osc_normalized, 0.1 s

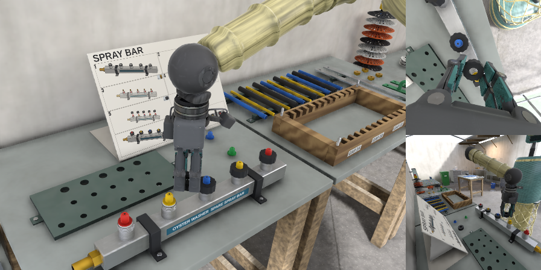R 657 63 147, -1 0 -100, -60 80 0, 39. Base. Camera 273 530 613, 52 -68 -52, -77 -63 6

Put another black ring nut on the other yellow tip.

[0.009, 0.027, -0.001, 0.000, 0.000, 0.000, 0.50, 0.000, 0.000, 0.000]
